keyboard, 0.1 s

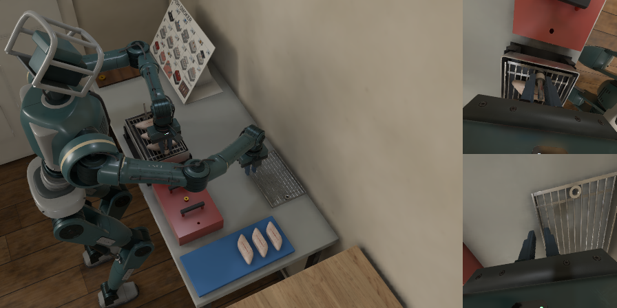R 121 1482 1121, 0 100 0, 88 0 47, 18. L -199 1382 1142, 0 100 0, -89 0 -46, 18. Base. Camera 2319, 2 78 63, 100 -3 0

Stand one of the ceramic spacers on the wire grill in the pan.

L> f2 x5
